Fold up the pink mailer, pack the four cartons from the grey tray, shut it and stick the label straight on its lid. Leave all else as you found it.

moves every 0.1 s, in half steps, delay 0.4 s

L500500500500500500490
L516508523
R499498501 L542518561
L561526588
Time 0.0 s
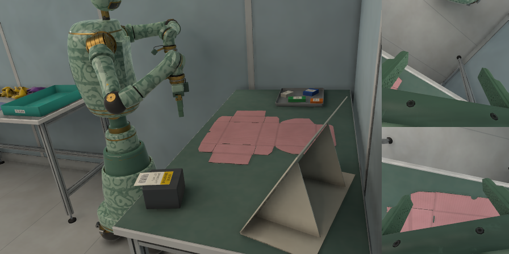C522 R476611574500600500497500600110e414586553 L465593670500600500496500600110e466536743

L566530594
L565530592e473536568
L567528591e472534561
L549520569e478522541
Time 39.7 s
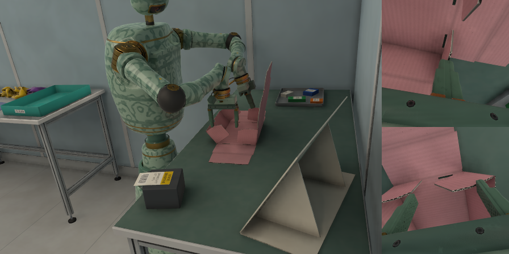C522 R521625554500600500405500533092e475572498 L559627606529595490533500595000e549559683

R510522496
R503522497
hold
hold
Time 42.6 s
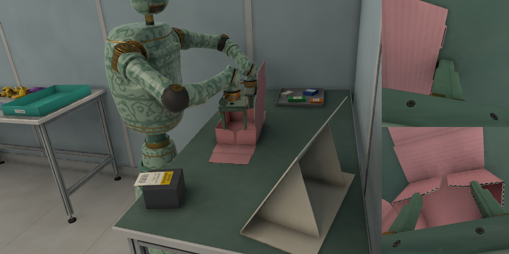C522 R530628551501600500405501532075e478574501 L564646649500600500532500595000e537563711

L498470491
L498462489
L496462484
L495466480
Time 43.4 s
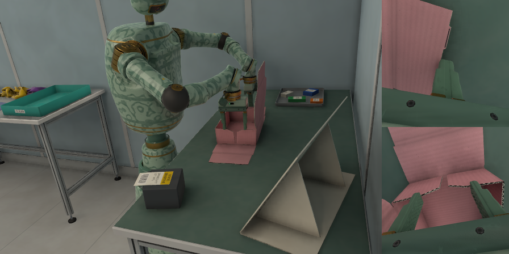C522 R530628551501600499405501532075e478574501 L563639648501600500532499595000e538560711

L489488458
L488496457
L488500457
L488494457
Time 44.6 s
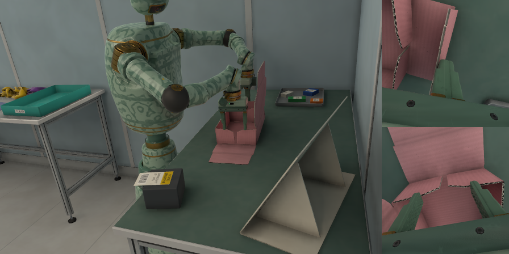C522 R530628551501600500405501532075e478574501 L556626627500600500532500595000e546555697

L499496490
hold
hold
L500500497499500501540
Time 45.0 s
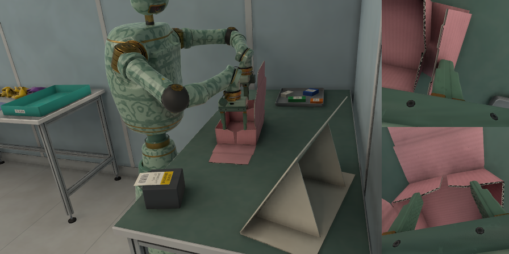C522 R530628551501600500405501532075e478574501 L553621619500600500532500595000e548552690

L500506494487500504540
L499512493476500509540
L499514493470500511540
L499514490468500510540
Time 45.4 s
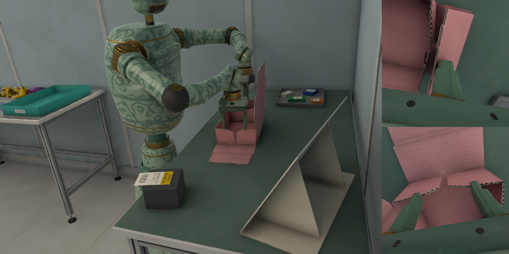C522 R530628551501600500405501532075e478574501 L553621618500600500532500595000e548552689

L496518484468500510513
L495520483468500510500
L494522481468500510500
L495520483471500510500
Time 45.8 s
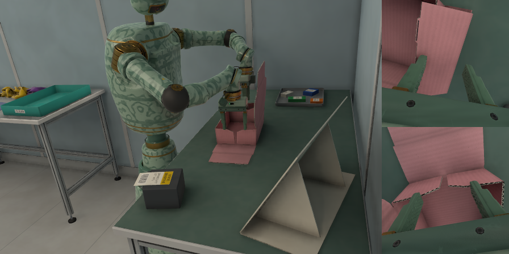C522 R530628551501600500405501532075e478574501 L553622617494599485532516593072e546557696

L498514489481500506500
hold
hold
hold
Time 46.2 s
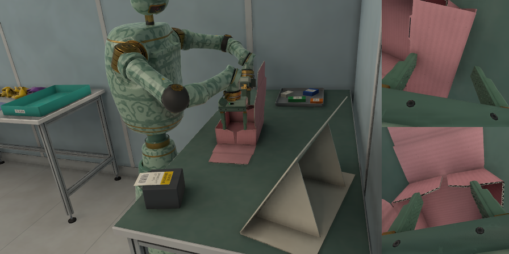C522 R530628551501600500405501532075e478574501 L552626613487592463530539587085e541564703

L494502478501500501471
L488504460503500500500
L488518460504502499500
L491532470506500497500
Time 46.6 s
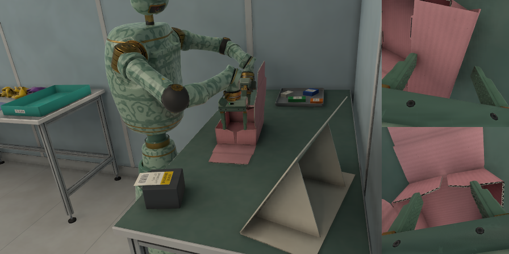C522 R530628551501600500405501532075e478574501 L551628612485588455529548583085e539567705

L496540487513500496500e512506465
L500542500522500494500
L501534507527500491500
L501520510531502493500
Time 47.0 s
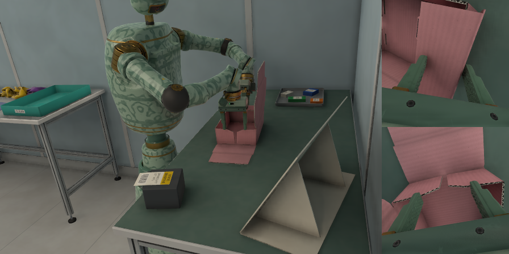C522 R530628551501600500405501532075e478574501 L549629606485589456529546584057e541568700

L494510514532502503500
L482508519531504513500
L474506519527504521500
L468504518526504525500
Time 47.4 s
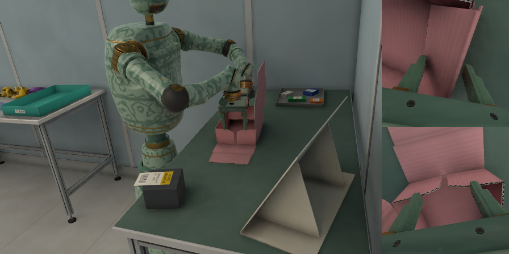C522 R530628551501600500405501532075e478574501 L548637605489594469531533589057e544569692

L469502517526504528500
L469502517526504528500
L469502517524504527500
L471502516523504525500
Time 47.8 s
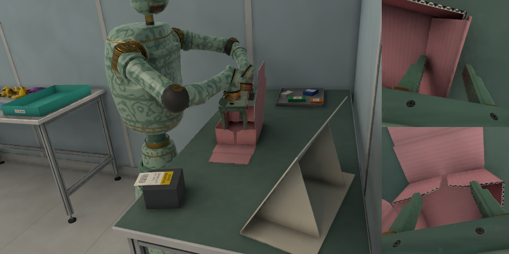C522 R530628551501600500405501532075e478574501 L545639609482598490531515594057e547566683

L483502511515502516500
hold
hold
hold
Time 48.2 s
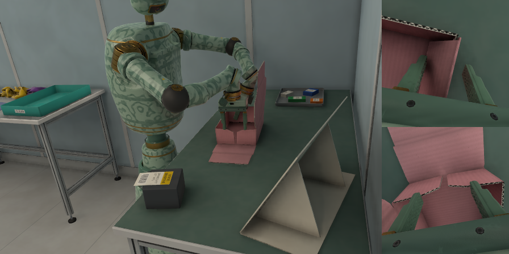C522 R530628551501600500405501532075e478574501 L538639612463592508532504595057e548565676

L500502500500500500460
L500502500500500500460
L501502501501500499460
hold
hold
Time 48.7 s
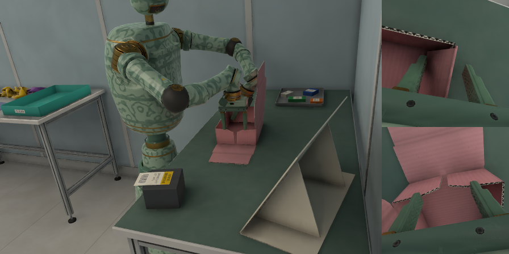C522 R530628551501600500405501532075e478574501 L536639614456589514532501595057e548565673

L501500504501502501474
hold
L499500493500500500500
hold
L499500493500500500496
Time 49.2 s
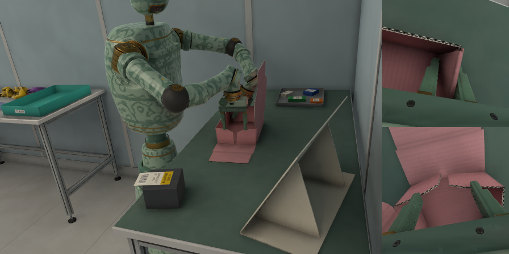C522 R530628551501600500405501532075e478574501 L536639615457589515533500595015e548565673

L499502490
L499504490
L499506490500500500497
L499504490500500500497
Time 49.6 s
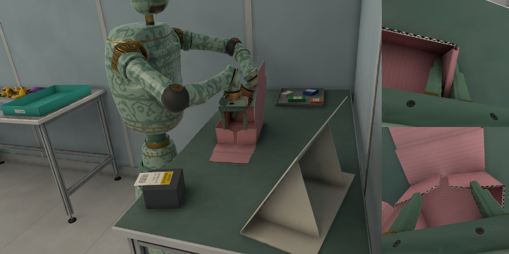C522 R530628551501600500405501532075e478574501 L536639615456589515533500594011e548565673

hold
hold
hold
L499510493
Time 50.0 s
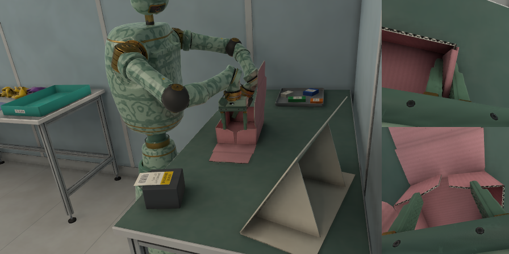C522 R530628551501600500405501532075e478574501 L536640615456589515533500594010e548565673

L500518497
L500524497
L500530497
L500532497
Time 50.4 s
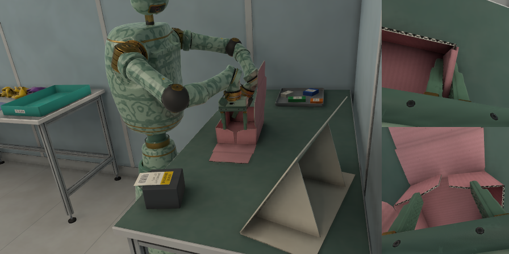C522 R530628551501600500405501532075e478574501 L536640615456589515533500594009e548565673

L500532497
L500532497
L499534499
L499534499
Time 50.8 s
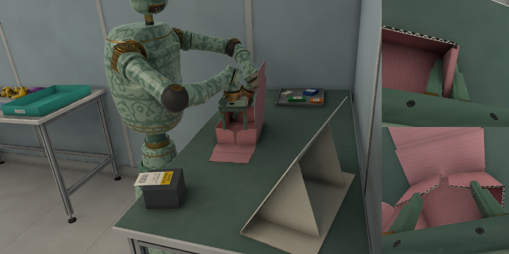C522 R530628551501600500405501532075e478574501 L536641615456589516533500594009e548565673

R504502499500500500500 L504502499500500500500
hold
hold
hold
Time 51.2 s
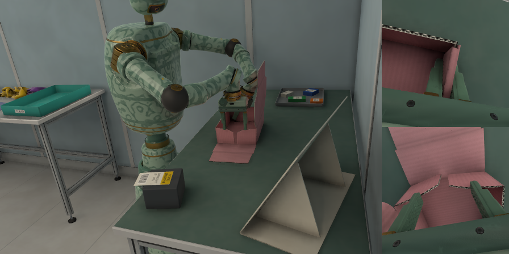C522 R530628551501600500405501532075e478574501 L537642615458590515533500594009e548566673

hold
R489476494500526500460 L497508500
R481454485500554500460 L497514500
R479462468500566500460
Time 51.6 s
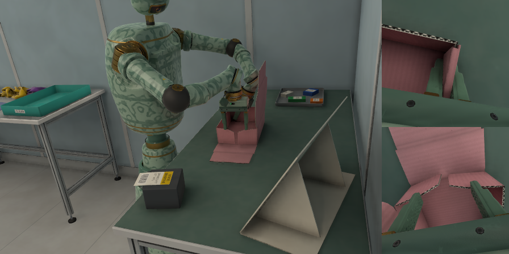C522 R531628551501600500405501532075e478573501 L537642615459590515533500594009e548566674

R481488450501566501464
R482508435501564501500
R481518428500564500500
R479524427500564500500
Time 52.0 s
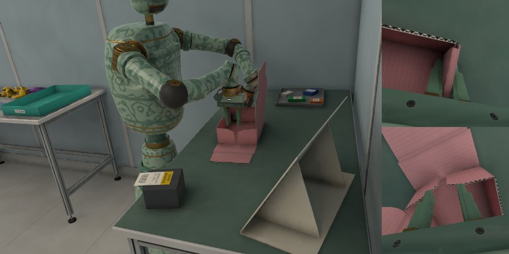C522 R528621549501600499416501555030e478569499 L537642615459590514533500594009e548566673

R479526427501564501500
R479528430501564501500
R478528431499564501500
R478532431499564501500
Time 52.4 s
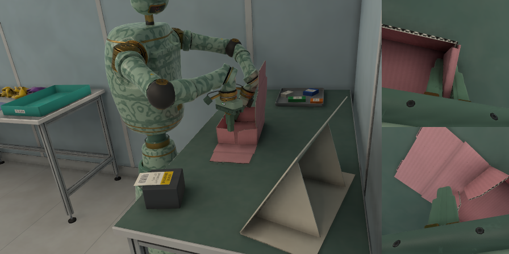C522 R524623535501600500452501588000e469566491 L537642615459590514533500594009e548566673

R478538434500562500500
R483564448500550500500
R490588466500536500500
R496572484500520500500
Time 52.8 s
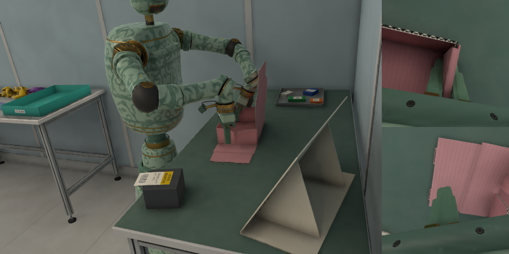C522 R519629519500600500498500600000e458565486 L537642615459590514533500594009e548566673

R500540497
R503514506
R505508512 L497516500
R505508517
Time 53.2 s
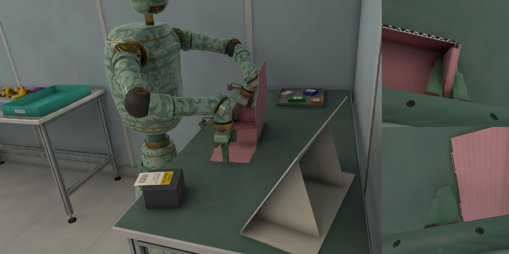C522 R515644509499600501532500595000e451569485 L537642615459590514533500594009e548566673

R506508522
R506508519
hold
hold
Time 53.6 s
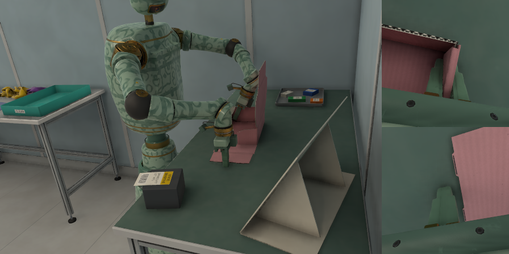C522 R516646509500600499534501594000e451571486 L537642615459590514533500594009e548566673

R504494510
R504478510
R505466506
R505464506
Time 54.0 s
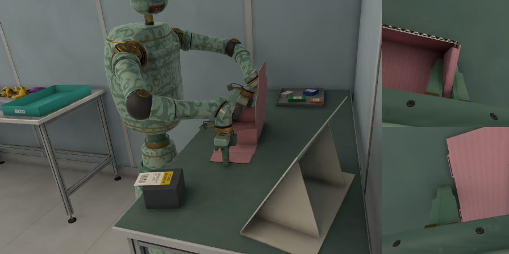C522 R516646511500600499534501594000e452571486 L537642615459590514533500594009e548566673

R505466512
R508468517
R510470520
R510474523
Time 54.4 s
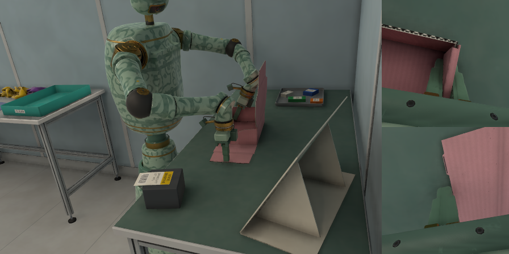C522 R517641513500600500533500594000e452569486 L537642615459590514533500594009e548566673

R511480527
R513486532
R514492533
R513496535
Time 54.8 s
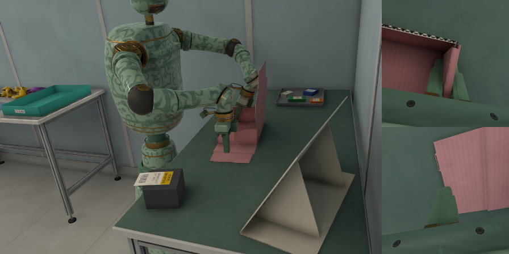C522 R518634516500600500533500594000e454567485 L537642615459590514533500594009e548566673

R514492536
R515486540500500500500
R514480539
R514476536
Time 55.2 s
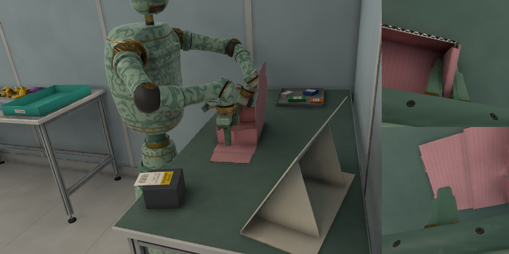C522 R520631523500600500533500594000e458566487 L537642615459590514533500594009e548566673

R515476535
R515476535
R515476538
R514480536
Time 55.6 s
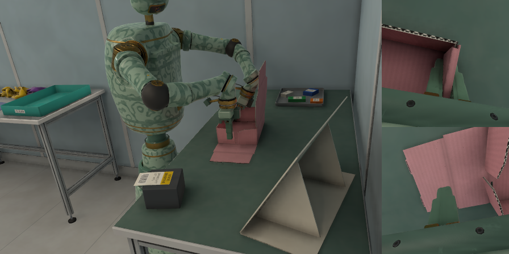C522 R523627532500600500533500594000e465566489 L537642615459590514533500594009e548566673

R509488522
hold
R503500500500500500500
hold
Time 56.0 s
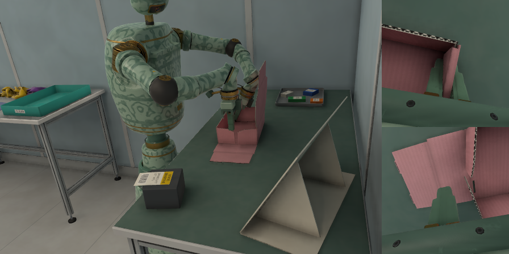C522 R526622540500600500533500594000e471563492 L537642615459590514533500594009e548566673

R499502493
R491510457
R481518420
R473526402
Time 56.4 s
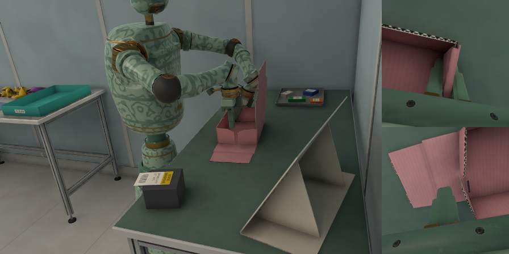C522 R527621542500600500533500594000e474562493 L537642615459590514533500594009e548566673

R472532404
R476544411
R477558421
R484578447500498500500
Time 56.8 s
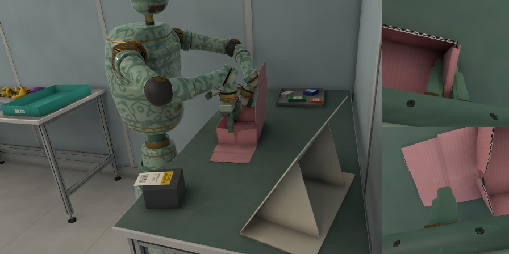C522 R524624531500600500533500594000e467563490 L537642615459590514533500594009e548566673

R494588476
R499568493
R501538501
R504514507
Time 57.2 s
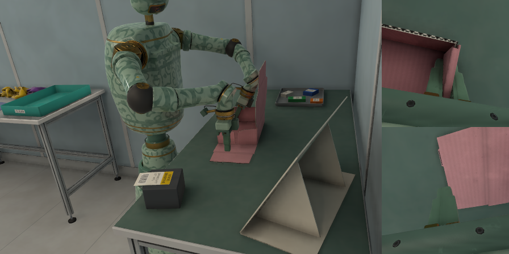C522 R518634512500600500533500595000e454565485 L537642615459590514533500594009e548566673

R505506512
R506506516
R508506520
hold
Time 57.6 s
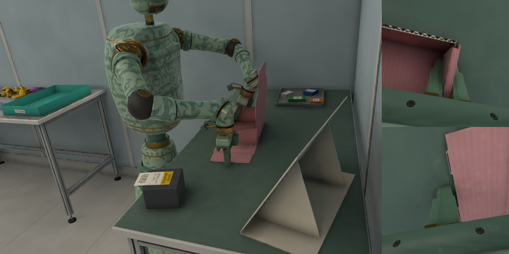C522 R517646511500600500532500595000e453571486 L537642615459590514533500594009e548566673

hold
hold
R505490509
R505476509
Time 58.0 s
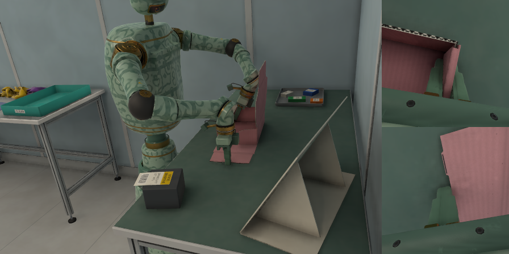C522 R518646512500600499532501595000e454571487 L537642615459590514533500594009e548566673

R506464513
R508462517
R509464522
R510466523
R511470527
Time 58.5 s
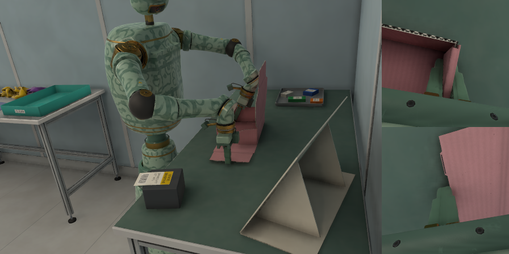C522 R518644513500600499532501595000e454571487 L537642615459590514533500594009e548566673

R514474533501500499500
R515482538
R515488540
R516496545
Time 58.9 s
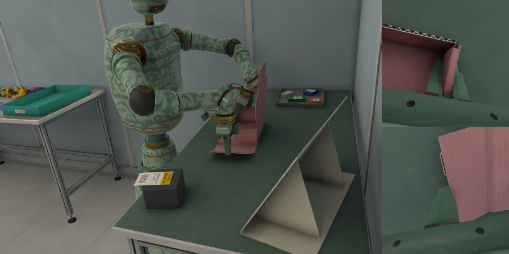C522 R519636515499600499532501595000e455567486 L537642615459590514533500594009e548566673

R516502547
R515496543
R515488543
R515480543
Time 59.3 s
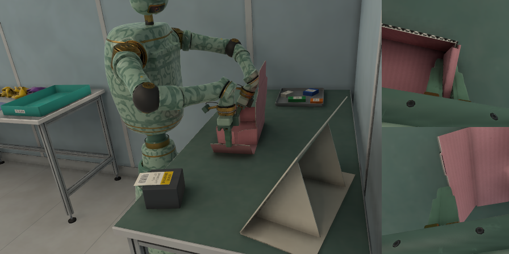C522 R521631521500600499533501594000e459566487 L537642615459590514533500594009e548566673

R515476540
R514474539
R514474539
R514476539
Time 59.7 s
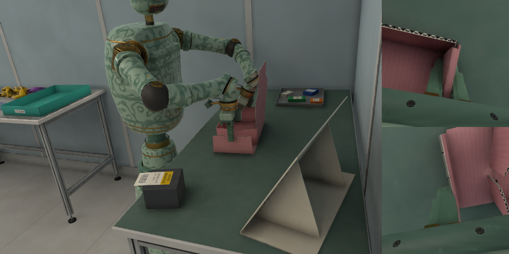C522 R524629530500600500532500595000e465566490 L537642615459590514533500594009e548566673

R514480536
R510488523
R505496509500500500500
hold
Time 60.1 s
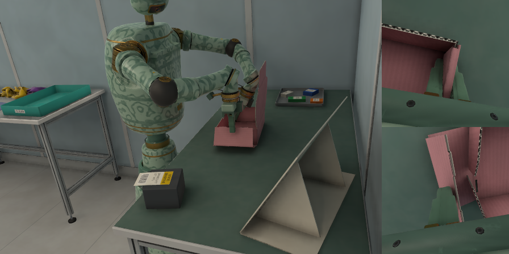C522 R527624538500600500532500595000e472564493 L537642615459590514533500594009e548566673

hold
hold
hold
R503502497
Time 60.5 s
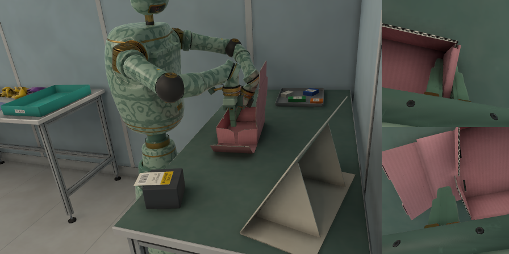C522 R528621544500600500532500595000e476562495 L537642615459590514533500594009e548566673

hold
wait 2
R490504463e471508483
R479506427
R473508411
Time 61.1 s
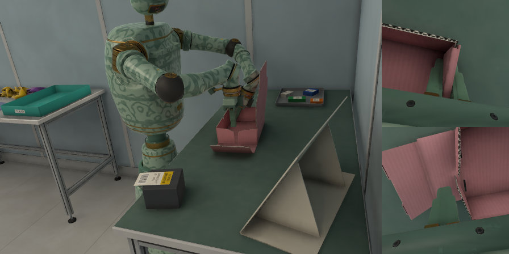C522 R528621543500600500532500595000e476562495 L537642615459590514533500594009e548566673

R473508414
R474514415
R475524420
R482546435
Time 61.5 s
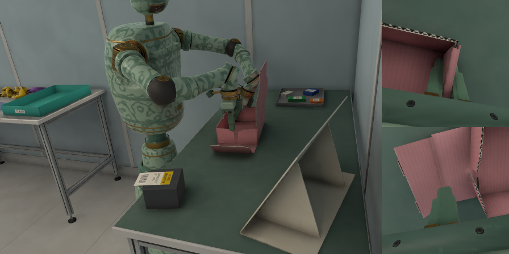C522 R525622533500600500532500595000e470563491 L537642615459590514533500594009e548566673

R488566457
R496580484
R503578506500500500500
R510542526
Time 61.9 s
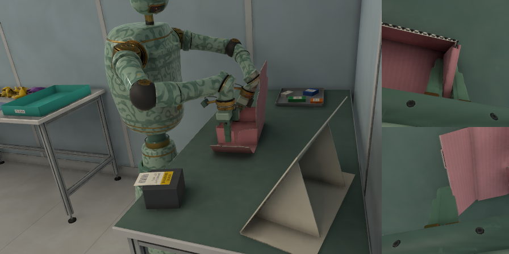C522 R519626516500600500532500595000e456563485 L537642615459590514533500594009e548566673

R514498536
R515474538
R512468537
R512468537
